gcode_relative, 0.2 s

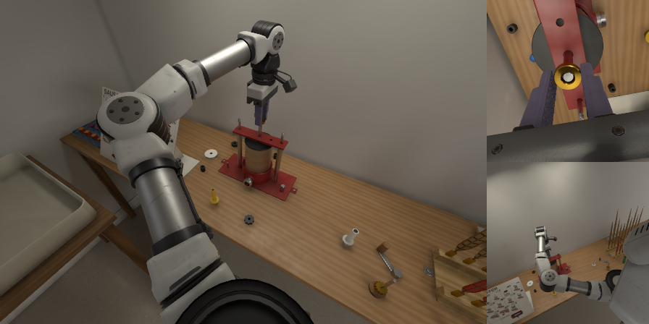R 796 -48 271, 0 0 -100, -87 49 0, 27. Base. Camera 251 1 617, 71 1 -70, 1 -100 0

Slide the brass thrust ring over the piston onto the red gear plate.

G91 G1 X0.0 Y-0.1 Z-2.2 A0.0 B0.0 C0.0 S0.1
